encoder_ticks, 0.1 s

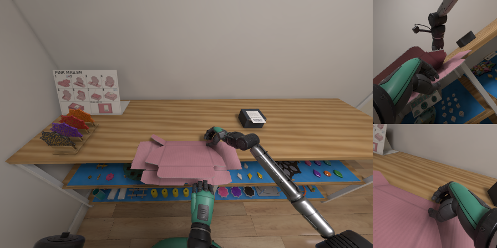R joints 17 29 -23 102 40 -47 27, 540 -107 53, 12 50 -86, 98 7 17, 24, tips 16 28 123, 21 67 125, 4 68 125, -12 68 122, -27 70 109. L joints 22 20 -94 106 -68 -82 94, 316 -80 14, 71 -12 -69, -68 13 -72, 9, tips 15 -35 125, 21 -59 125, 4 -59 126, -12 -59 122, -28 -61 109. Torso joints 285. Base. Head 0 37. Camera 120 1 547, 75 0 -67, 0 -100 0
2246,2380,1789,3205,2500,1514,2358,24,16,28,123,21,67,125,4,68,125,-12,68,122,-27,70,109,2303,2281,974,3252,1276,1118,3117,9,15,-35,125,21,-59,125,4,-59,126,-12,-59,122,-28,-61,109,285,0,0,2048,2049,2471

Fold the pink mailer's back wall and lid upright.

2237,2376,1781,3185,2494,1531,2347,50,-2,3,123,21,68,125,4,68,125,-12,68,122,-27,70,109,2304,2280,976,3252,1279,1120,3116,9,15,-35,125,21,-59,125,4,-58,125,-12,-59,122,-28,-61,109,284,0,0,2048,2049,2471
